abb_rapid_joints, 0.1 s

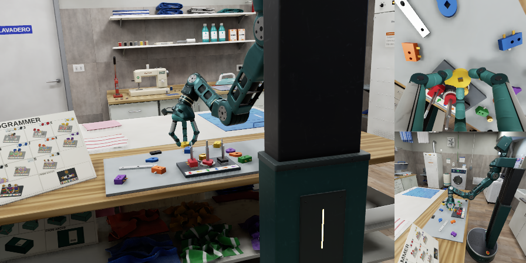R joints -17 35 81 43 -110 105, 512 208 101, 1 0 -100, 33 -94 0, 37, tips 0 -26 152, 24 14 152, -23 13 152. Torso joints 716. Base. Camera -853 415 473, 96 -18 -23, -20 -98 -5
MoveAbsJ [-17.3,34.7,81.0,43.0,-110.3,105.2], vmax, fine, tool0;
g_MoveTo 37.1;
Set_thumb [0.0,-26.5,151.7];
Set_index [23.5,13.6,151.9];
Set_middle [-23.3,13.5,151.5];
Set_torso [716.2];
Set_base [0.0,0.0,0.0];

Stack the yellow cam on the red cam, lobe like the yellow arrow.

MoveAbsJ [-16.2,28.6,101.7,42.0,-112.0,126.7], vmax, fine, tool0;
g_MoveTo 22.0;
Set_thumb [0.0,-14.1,147.0];
Set_index [6.3,3.4,144.5];
Set_middle [-7.1,4.3,144.4];
